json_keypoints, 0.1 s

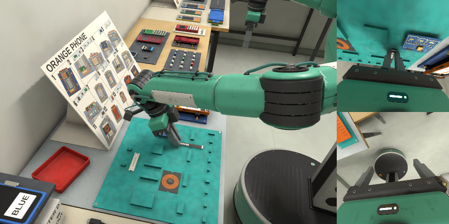R 439 -105 959, 0 0 -100, 0 -100 0, 110. L 562 429 821, -48 -8 -87, 15 -99 0, 11. Base. Camera 423 982 1406, 23 -73 -64, -94 -34 6
{"right": {"points": [439.4, -104.5, 1078.7, 439.2, -39.7, 958.6, 439.2, -169.7, 958.9]}, "left": {"points": [619.4, 438.6, 925.4, 564.0, 414.1, 820.6, 559.3, 444.5, 820.6]}, "base": [0.0, 0.0, 0.000]}

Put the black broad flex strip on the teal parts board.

{"right": {"points": [439.4, -104.4, 1078.9, 439.2, -39.6, 958.8, 439.3, -169.6, 959.0]}, "left": {"points": [619.7, 438.7, 925.0, 565.4, 406.8, 820.3, 558.3, 452.0, 820.2]}, "base": [-0.1, -0.1, 0.000]}
